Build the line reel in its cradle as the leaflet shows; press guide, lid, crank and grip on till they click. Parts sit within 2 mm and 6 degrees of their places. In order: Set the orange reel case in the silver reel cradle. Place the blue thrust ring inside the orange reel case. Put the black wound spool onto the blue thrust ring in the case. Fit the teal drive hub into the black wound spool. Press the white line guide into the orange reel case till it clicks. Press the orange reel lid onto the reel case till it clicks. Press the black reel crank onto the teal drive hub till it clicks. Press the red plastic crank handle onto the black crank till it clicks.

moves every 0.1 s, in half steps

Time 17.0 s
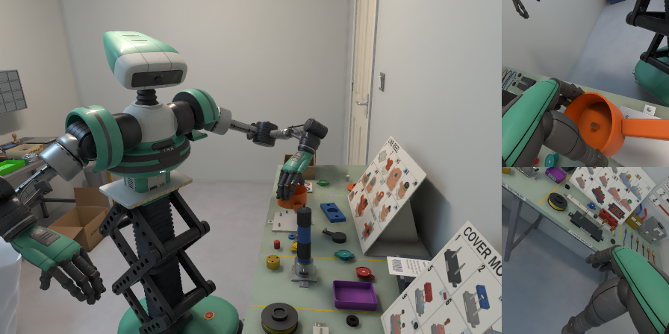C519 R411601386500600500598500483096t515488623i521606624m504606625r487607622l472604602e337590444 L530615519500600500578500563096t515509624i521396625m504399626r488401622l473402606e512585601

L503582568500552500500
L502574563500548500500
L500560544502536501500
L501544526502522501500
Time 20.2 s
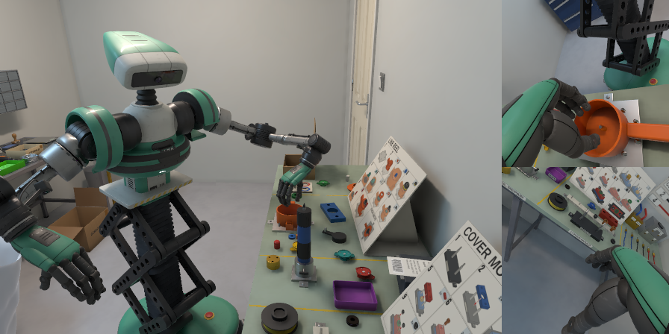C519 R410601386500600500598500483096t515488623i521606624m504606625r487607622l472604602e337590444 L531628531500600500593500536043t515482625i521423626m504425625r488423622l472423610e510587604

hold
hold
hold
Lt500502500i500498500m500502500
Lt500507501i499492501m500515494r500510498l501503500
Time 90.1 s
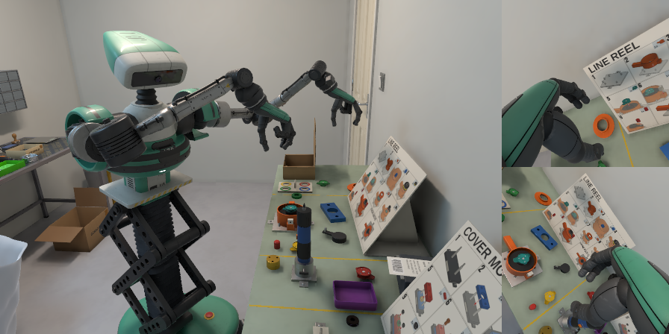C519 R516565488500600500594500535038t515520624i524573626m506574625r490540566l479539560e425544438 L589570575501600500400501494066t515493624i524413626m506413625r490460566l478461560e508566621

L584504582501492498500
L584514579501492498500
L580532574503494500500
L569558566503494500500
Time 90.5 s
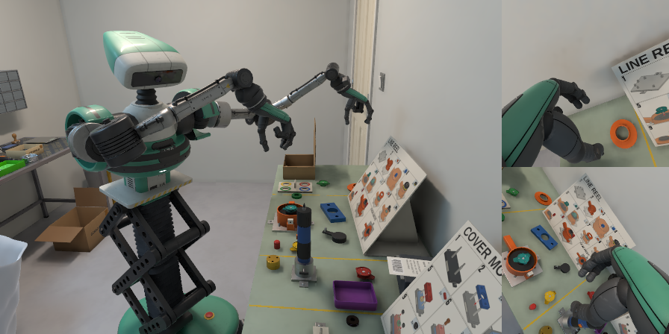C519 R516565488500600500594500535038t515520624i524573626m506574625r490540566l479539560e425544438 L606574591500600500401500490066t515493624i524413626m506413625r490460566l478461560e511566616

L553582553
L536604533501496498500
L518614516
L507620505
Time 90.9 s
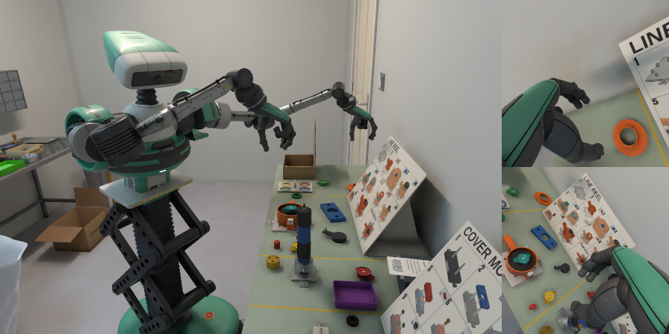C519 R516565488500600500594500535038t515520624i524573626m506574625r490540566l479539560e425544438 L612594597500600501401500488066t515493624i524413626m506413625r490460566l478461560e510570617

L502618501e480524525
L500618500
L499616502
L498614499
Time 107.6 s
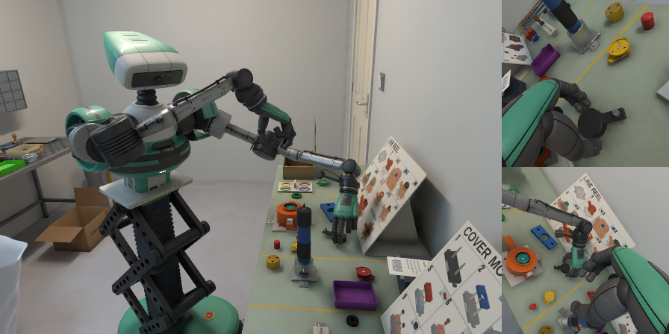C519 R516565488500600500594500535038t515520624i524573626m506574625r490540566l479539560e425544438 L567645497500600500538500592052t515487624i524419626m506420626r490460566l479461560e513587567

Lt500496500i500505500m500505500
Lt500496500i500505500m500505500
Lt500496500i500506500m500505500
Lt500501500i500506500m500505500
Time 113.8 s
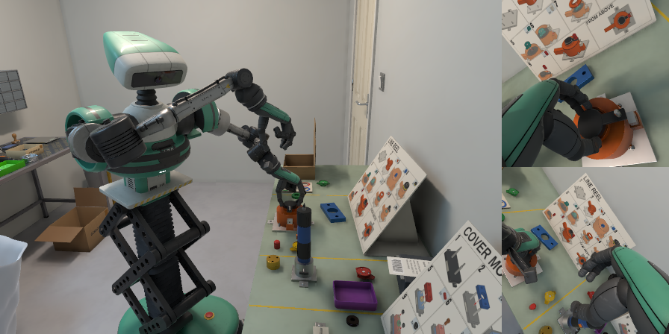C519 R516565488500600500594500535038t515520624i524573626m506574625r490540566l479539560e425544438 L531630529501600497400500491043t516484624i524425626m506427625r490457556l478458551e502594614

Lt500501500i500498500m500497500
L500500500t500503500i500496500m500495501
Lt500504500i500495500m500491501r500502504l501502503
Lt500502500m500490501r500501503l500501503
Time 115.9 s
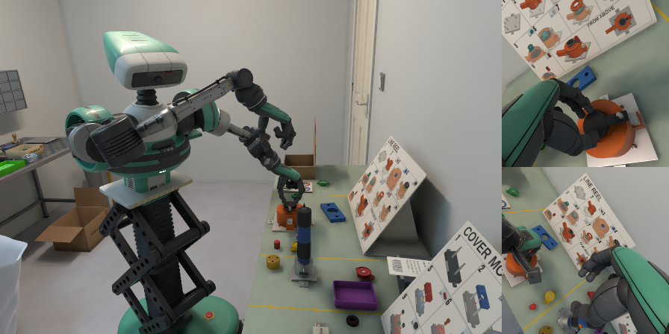C519 R516565488500600500594500535038t515520624i524573626m506574625r490540566l479539560e425544438 L530626529499600500400499491028t515475625i524433626m506433626r490460566l479461560e503594611

Lt500496500
Lt500498499i500503499m500502499
Lt500499500i500501500m500501500
L500502500t500498499i500502499m500502499
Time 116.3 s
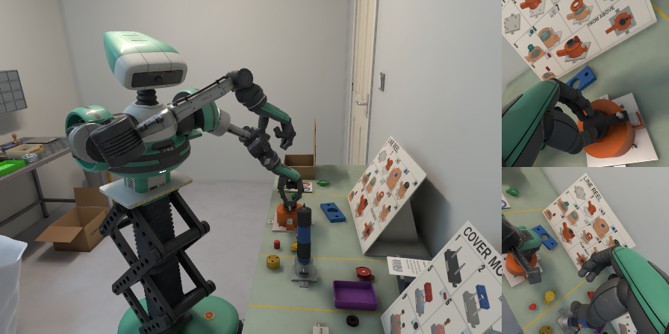C519 R516565488500600500594500535038t515520624i524573626m506574625r490540566l479539560e425544438 L530626529499600500400499491018t515470624i524438625m506438625r490460566l479461560e503594611

L500508500t501491498i499505499m500505498r500500498l500500498
L500510500t500499500i500499500m501499500r500500499l500501500
L500510500i500498501r500500501
L498510499m500497501r500500501l500500501
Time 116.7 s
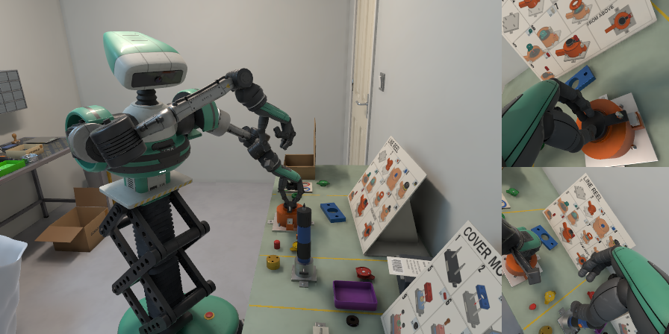C519 R516565488500600500594500535038t515520624i524573626m506574625r490540566l479539560e425544438 L531628529500600500400500491012t515466623i523440625m507439625r490460566l479462560e503594612

L497516500i501497501
L499520502t500504502i501496501
L499524502t500505502
L499528502i501495501m500498501
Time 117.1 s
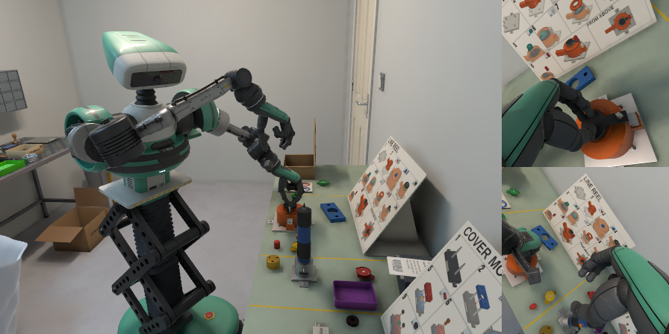C519 R515565488500600500594500535038t515520624i524573626m506574625r490540566l479539560e425544438 L531628529500600499400500491011t515466624i523440625m506439625r490460566l479461560e503594612

L499532502t499506501
L499536502t500507501i501495501
L499540502t500508502i501494502
L506502499500500500500
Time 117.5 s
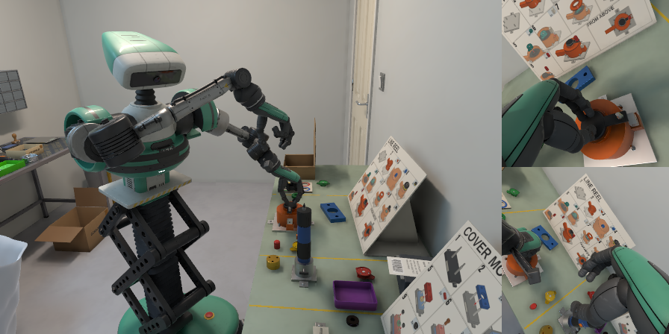C519 R515564488500600500594500535038t515520624i524573626m506574625r490540566l479539560e425544438 L531628529501600499400501491012t515466623i523440625m506438624r490460566l479461560e502594612

Lt500503501i501496501m500499501
Lt501494498i500503499m500504499r500499498l500500498
L499506502t501482495i499510497m500507497r500500497l501500497
Lt502482494m500507497r500500497
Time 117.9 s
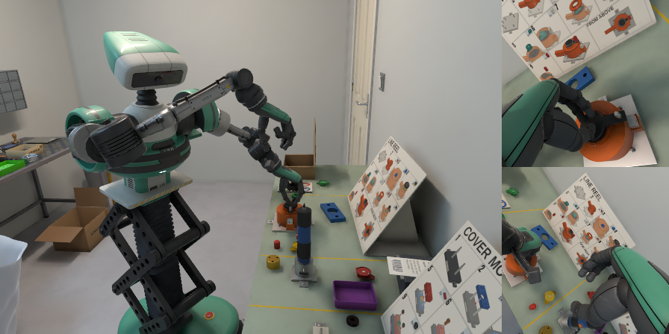C519 R516565488500600500594500535038t515520624i524573626m506574625r490540566l479539560e425544438 L531628529500600499400500491001t516459622i523443624m506443623r490460564l479461557e503594612

Lt501489497r500500497l501499497
L500502500t499513504i500494502m500494503r500500502l500500502
R500510500t500501500i499498500m500499500 L500494500t499517504i500489502m500490503r500500502
R500528500t500507499i499495499m500496499r500500499l500500499 L500478500i501487502
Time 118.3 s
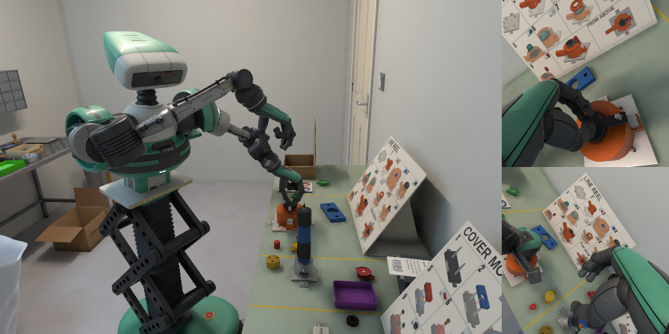C519 R516566488500600500594500535037t515521624i524572626m506573625r490540566l479539560e425544438 L531628529501600499400500491015t515467624i523437625m506437625r490460565l479461559e503594612

R499554502t500501500i500498500m500499500r499500500l500501500 L509460501500506500500t499510502m500495501r500500502
R499584502t500507499i500496499m500496499r500500499l500500499 L531442505502522501500t500503500i500499500l500500501
R499606502500498500500t500498500i500501500m500500501r500500501l500500501 L555432509502536501500t500501500i500503500r500500501
R499616502e489550487 L572432512502548501500
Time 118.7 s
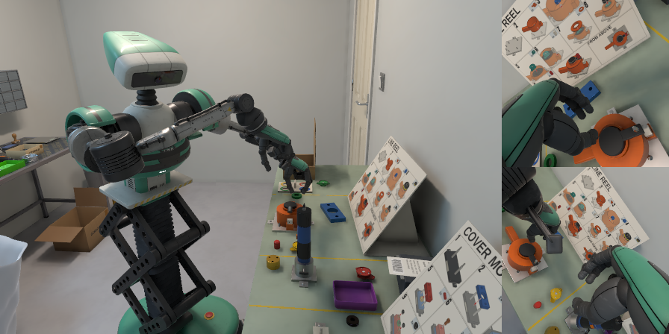C519 R516583488500600500593500536031t515524624i524570625m506571625r490540566l479539560e424552436 L539616530500600500400500508023t515472624i524434625m506434626r490460566l479461560e505589615

R498618503t500497501e490548490 L581440513500554500500
R498618503e490550493 L584450516500556500500
R498618503m500500499e492552497 L578458514500552500500
R498618503501498498500e492554501 L565470512498542499500
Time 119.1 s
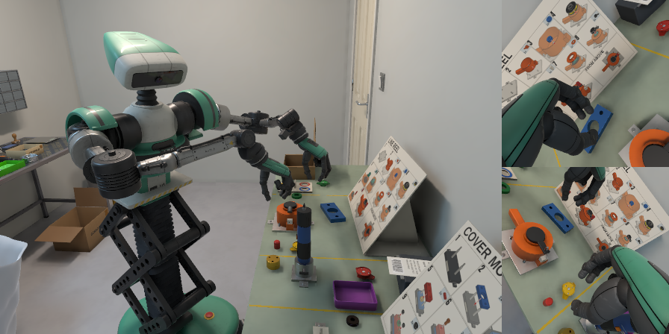C519 R516607489500600499593500536033t515522625i524571625m506571625r490540566l479539560e422562434 L554607533500600501410499544023t515472624i524435625m506434626r490460566l479461560e505578622

R498618503e492554504 L546480508497530500500
R498612503e495552507 L524492505498516499500
R498602503e499546509
R499576502
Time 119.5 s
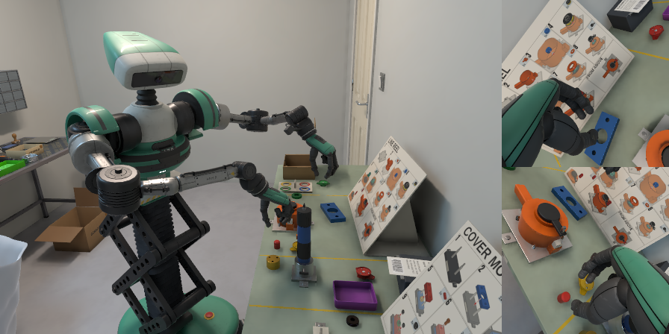C519 R515627489500600500593500537033t515522625i524571625m506571625r490540566l479539560e421572436 L559605534500600500415500553023t515472624i524435625m506434626r490460566l479461560e505576623

R500548500500500500500 L498498499
hold
R500506500
hold
hold
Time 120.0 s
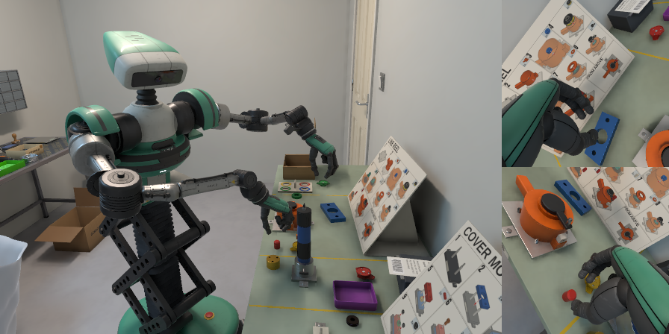C519 R515634489500600500593500537033t515522625i524571625m506571625r490540566l479539560e421575437 L559605534500600500415500552023t515472624i524435625m506434626r490460566l479461560e505576623

R501518496
R503536492
R502548494
R501544498501500498500
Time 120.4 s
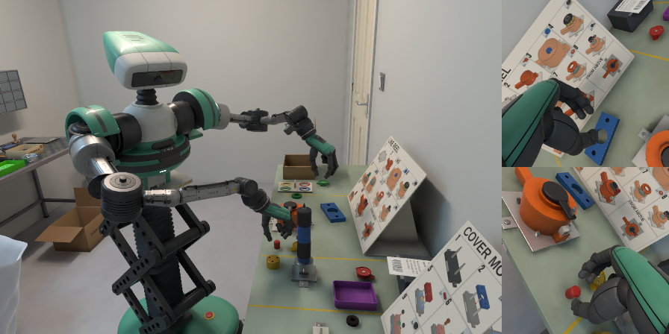C519 R516641488500600500593500537033t515522625i524571625m506571625r490540566l479539560e421578438 L559605533500600500415500552023t515472624i524435625m506434626r490460566l479461560e505576623

R500536500
R500526500
R500512500
hold
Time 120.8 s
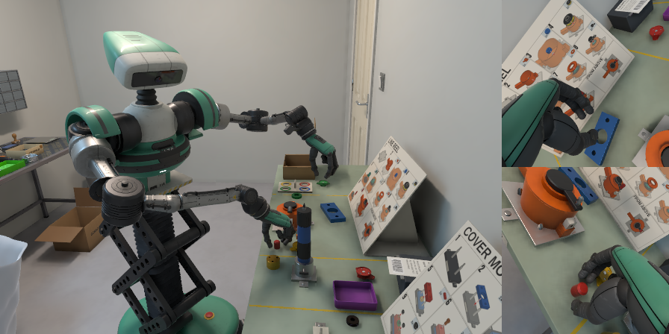C519 R516645488500600500593500537033t515522625i524571625m506571625r490540566l479539560e421581439 L559605533500600500415500552023t515472624i524435625m506434626r490460566l479461560e505576623

hold
Rt500503500i500498500m500498500
Rt500506500i500496500m500496500
Ri500495500m500496500
Rt500505500i500495500m500496500
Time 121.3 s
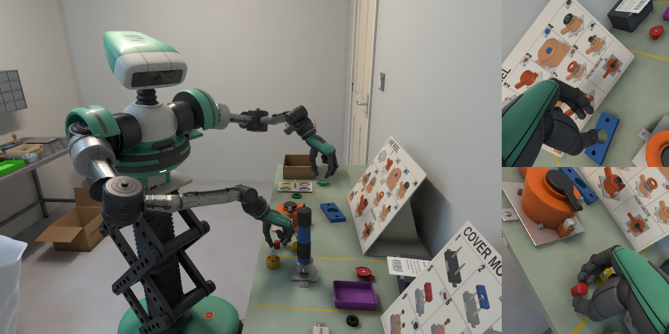C519 R516645488500600500593500537024t515528625i524566625m506567625r490540566l479539560e421581439 L559605533500600500415500552023t515472624i524435625m506434626r490460566l479461560e505576623

Rt500505500i500495500m500496500
Rt500504500i500495500m500496500
Rt500505500i500495500m500496500
Rt500500499i500497500m500496500
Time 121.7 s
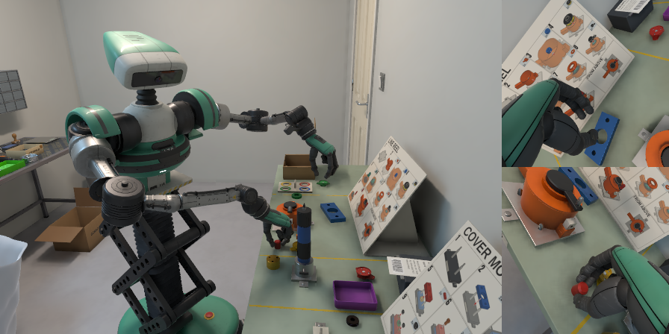C519 R516645488501600500593499537015t515532625i524562626m506562625r490540566l479539560e421581439 L559605533500600500415500552023t515472624i524435625m506434626r490460566l479461560e505576623

Ri500501500m500496501
Rm500496500
Rt500501500i500498500m500500499
Rt500506499i500495499m500499499r500500499l500500499
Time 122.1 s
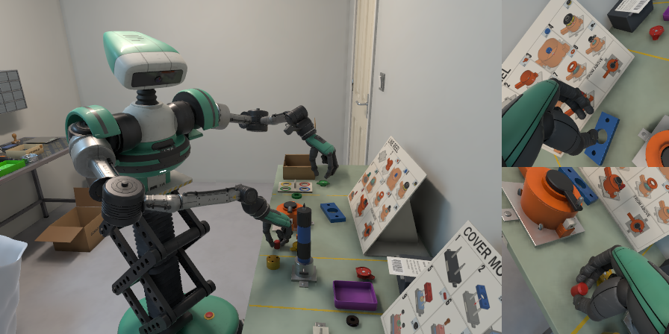C519 R516645488501600500593500537015t515530624i524561626m506560625r490540566l479539560e421581439 L559605533500600500415500552023t515472624i524435625m506434626r490460566l479461560e505576623

Rt500507499i499495499m500498499r500500497l500500497
Ri499497499l501500497
R500498500i499496499r500500497
R500482500t501507498m500497499r500500497l501501497
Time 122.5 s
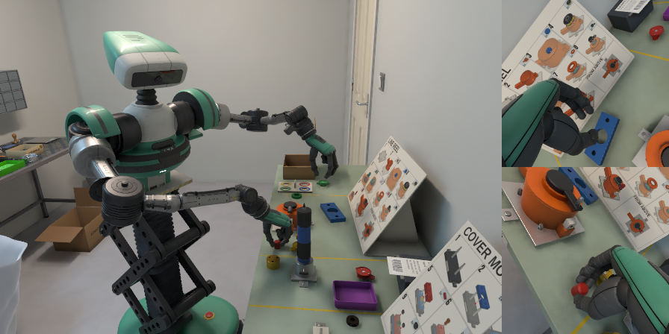C519 R516645488500600500593500537014t515532624i524560626m507560625r490540563l479539557e421581439 L559605533500600500415500552023t515472624i524435625m506434626r490460566l479461560e505576623

R500464503r500500497
R507440515t501509498i499495499m499496499r500500497l500500498e512470496
R514426529i499494498r500500497l500500498e522464503
R521418547l500500498e534462514
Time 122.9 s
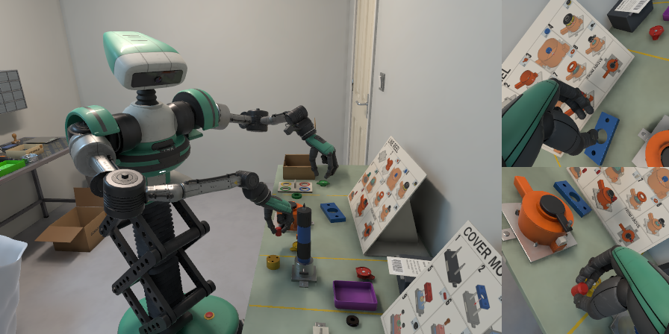C519 R517635490501600500593499537013t515532624i524560626m506560625r490540560l479540554e423576438 L559605533500600500415500552023t515472624i524435625m506434626r490460566l479461560e505576623

R526420557m500496498r500501498l500501498
R530430568t501510497r500501498l500501498
R534444576
R535464582r499501499l500501499
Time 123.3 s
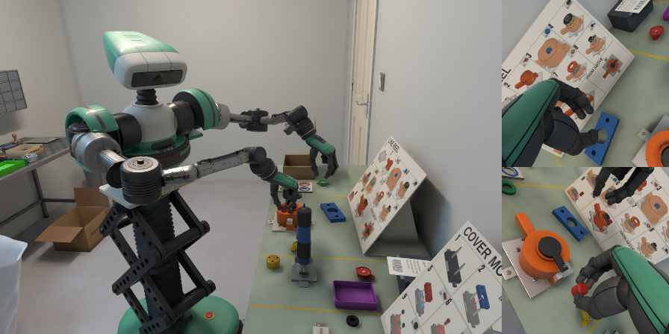C519 R524620506500600500593500537013t515532624i524560626m506559625r490541557l478541551e432570445 L559605533500600500415500552023t515472624i524435625m506434626r490460566l479461560e505576623

R535484579t501510497
R526504560m500496498r500502499e536496545
R516514536t501511497i499494498
R505512513m500495498
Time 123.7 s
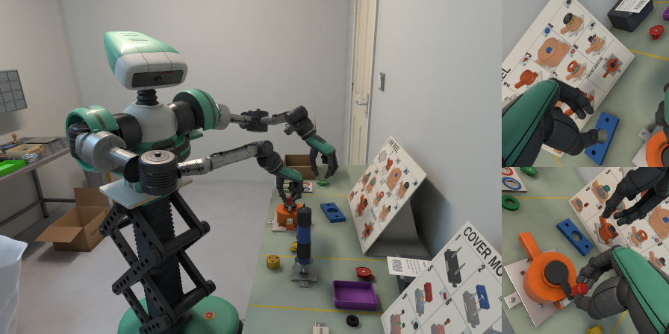C519 R529621516500600500593500537012t515532624i524560626m506559625r490543556l478542551e440569454 L559605534500600500415500552023t515472624i524435625m506434626r490460566l479461560e505576623

hold
hold
hold
hold
R501500498
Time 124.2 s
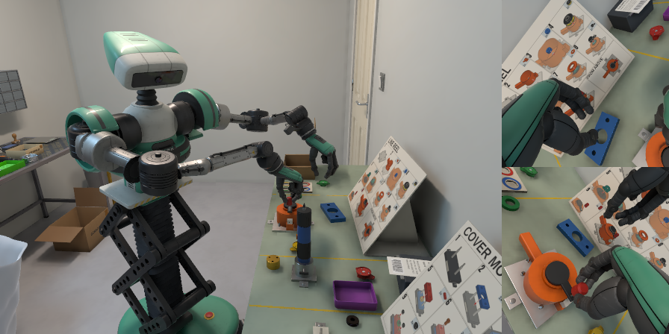C519 R529621517501600500593499537012t515532624i524560626m506559625r490543556l478542551e440570454 L559605534500600500415500552023t515472624i524435625m506434626r490460566l479461560e505576623

R502502494503500500500
R502506494
R501510496
R498510499
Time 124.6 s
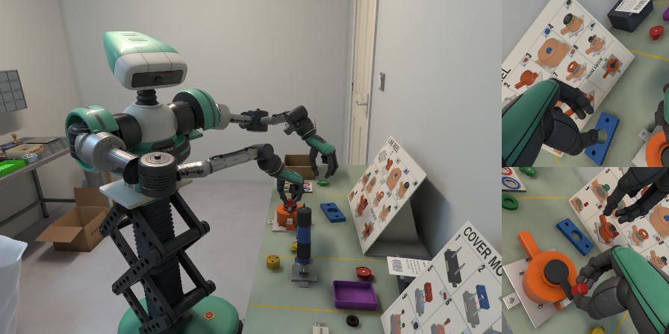C519 R529622516501600501593499537012t515532624i524560626m506559625r490543556l478542551e440571454 L559605533500600500415500552023t515472624i524435625m506434626r490460566l479461560e505576623

R500510500
R500510500
R500510500
R500508500
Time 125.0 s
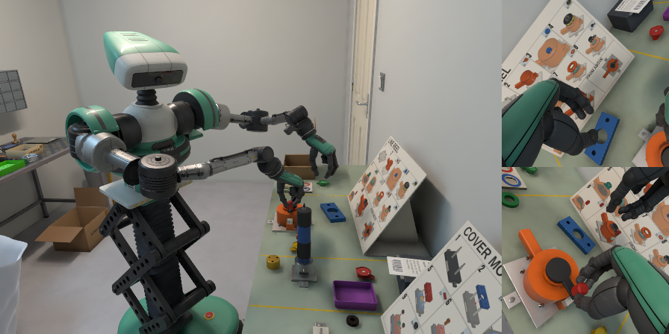C519 R529624516501600501593499537012t515532624i524560625m506559625r490543556l478542551e439572454 L559605533500600500415500552023t515472624i524435625m506434626r490460566l479461560e505576623

R500508500
R500510500
R500510500
R500508500
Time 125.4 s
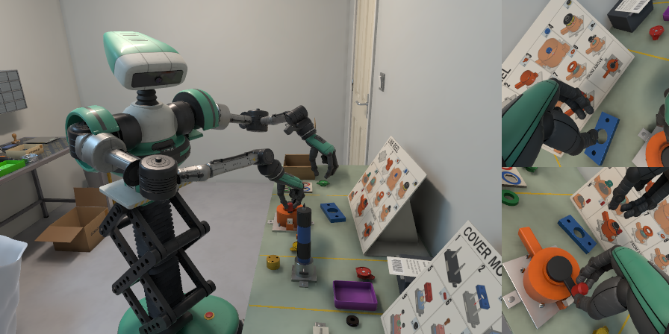C519 R530626515501600501593499537012t515532624i524560625m506559625r490543556l478542551e439573455 L559605533500600500415500552023t515472624i524435625m506434626r490460566l479461560e505576623

hold
hold
hold
Rt501506498i500497499m500498499
Rt501500500i500500501m500499500
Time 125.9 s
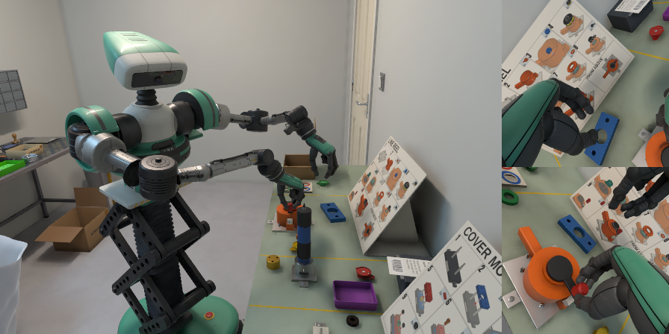C519 R530626515501600501593499537013t514531624i524559625m506559625r490543556l478542551e439573455 L559605533500600500415500552023t515472624i524435625m506434626r490460566l479461560e505576623

Rt500499500i500501500m500501500
Rt500499500i500502500m500502500
Rt500499500i500503499m500503500
Rt500498500i500503500m500503500
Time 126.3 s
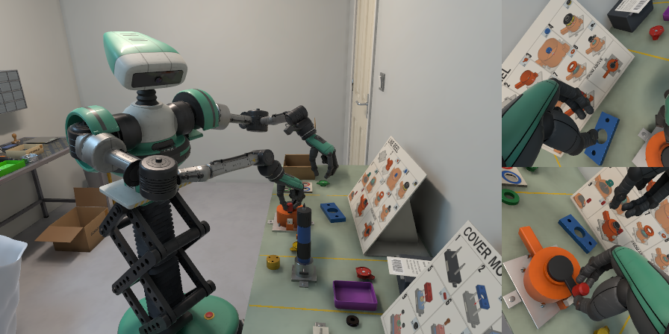C519 R529627516501600501593499537016t514529624i524561625m506561625r490543556l478542551e439573455 L559605533500600500415500552023t515472624i524435625m506434626r490460566l479461560e505576623

Ri500503500m500503500
Rt501499500i500503500m500503500r500498503l500500502
R498490499r500498506l500499503 L495492507t500495500i500505500m500505500
R498474499r500499504l501497504 L486480517502498501500
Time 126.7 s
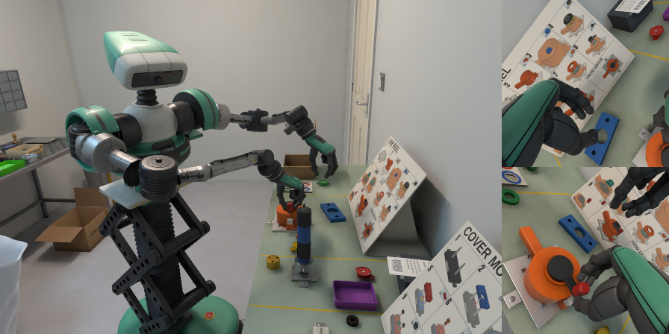C519 R529626516501600501593499537022t515528624i524565625m506565625r490541559l478541553e439573455 L559605534500600500415500552021t515471624i524436626m506435626r490460566l479461560e505575623

R500466500t500506500i500496500m500496500r500499507l501498507 L472460532500496500500i500506500m500506500
R502472501499500502500 L462440547500492500500t500496500i500506500m500506500
R500484503t500505500i500495500m500496500 L453428555500492500500t500496500i500506500m500506500e453344562
Rt500505500i500495500m500496500 L449424557500492500500t500496500i500506499m500506499e431316556
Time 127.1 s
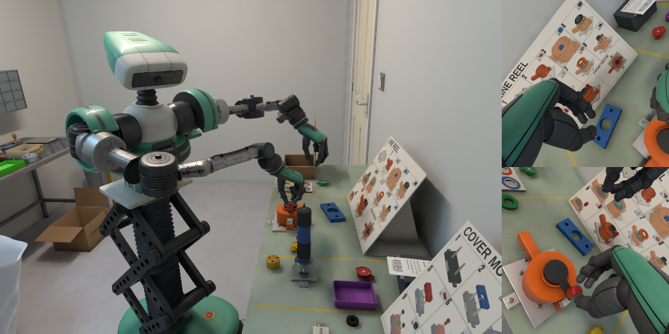C519 R530621516500600501593500537014t515533624i524562625m506561625r491540566l479539559e440571455 L553596541500600500413500549009t515466624i524443626m506443626r490460566l479461560e499557633

Rt500504500i500495500m500496500 L450438560496490499500t500496500i500506499m500506499e403326547
Rt500505500i500495500m500496500 L454466565485482497500t500496500i500504500m500504500e381368543
Rt500505500i500495500m500496500 L464516558476476495500t500496500
Rt500505500i500495500m500496500 L486564534469476492500t500496500
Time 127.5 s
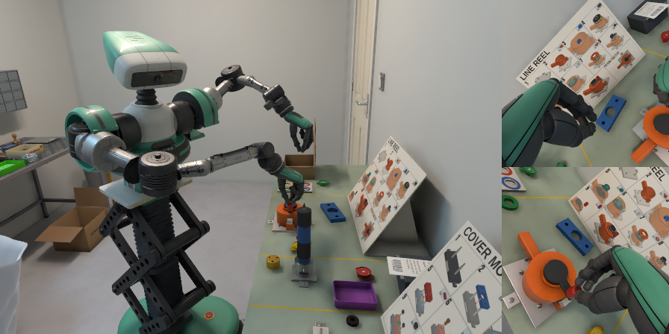C519 R529621516500600501593500537001t515539625i524555626m506556625r490540566l479539560e440570455 L543588553504600492408506539000t515461624i524449626m506449625r490460566l479461560e478529642

Rt500504500i500495500m500496500 L499598504467482491500t500499499i499501499m500501499
Rt500502500i499499500m500500501 L496608478467490491500t500492497i498505498m500504498r500500499l500500499
Rt501507498i499497499m500498499r500500499l500500499 L481600457466496488500t501485494i498508497m499508496r500500497l501500497
Rt501514495i498493497m499494497r500500497l500500497 L463586442469502485500t502483494i498509497m499508496
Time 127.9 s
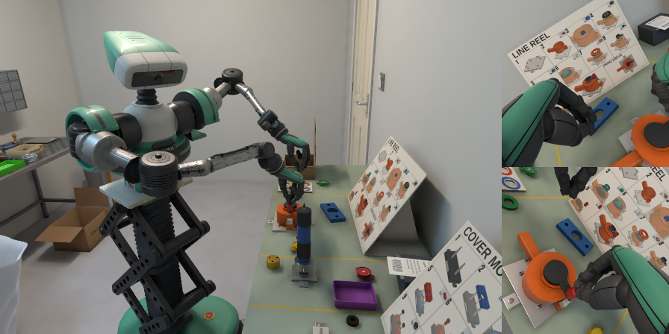C519 R530621516500600501593500537000t515543625i524552626m506553625r491540566l479539560e440570455 L542608550511595470406520527000t515458623i523450625m506451625r490460565l479461558e480536644

Rt502516494i498492497m499493497l501500497 L449570430470508484500t501493498i499504499m500503499r500500497l501499497
Rt501506498i499496499m500498499r500500497l501501497 L446556425471512482500t500499500i499501500m501500500r500500497l501499497
Rt501502499i499498499m501500500r500500497l501500498 L451546431476512483500r500500497l500500498
Rl500500498 L463538449482508487500t500497499i499502499r500499498l500499498
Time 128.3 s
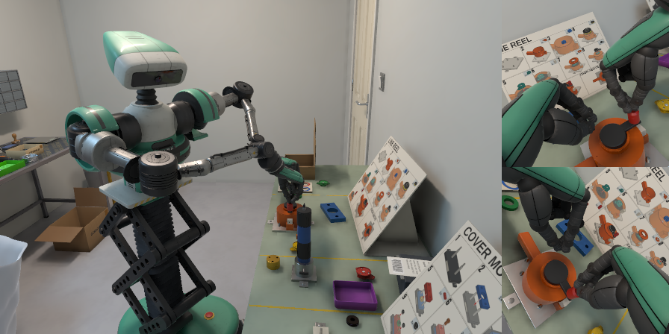C519 R529621516500600501593500537000t515544624i524551626m506553625r491540562l479540556e440570455 L532620535519585451411535528000t515459624i524450626m506450625r490460561l479460555e489551641

Rm500499499r499501498l500500498 L476534468489504492500
L487530484l500499500
Rl500501500 L495524494498502496500l500500501
Rr500501500
